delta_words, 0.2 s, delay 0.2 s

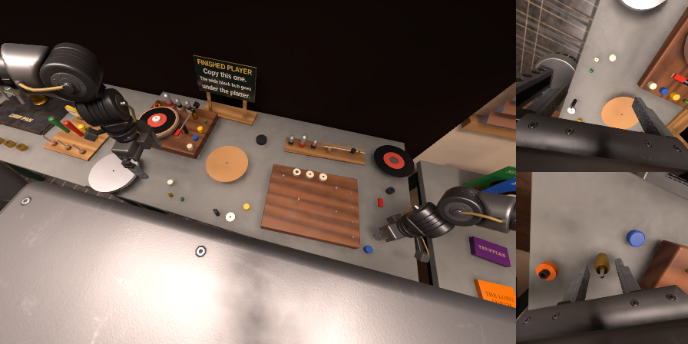R 461 709 134, 0 100 0, -96 0 -27, 45. L -343 501 328, 0 100 0, 9 0 100, 110. Base. Camera 752, 0 87 49, 100 0 0

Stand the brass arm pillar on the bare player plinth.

R down 19 close 40 L right 0
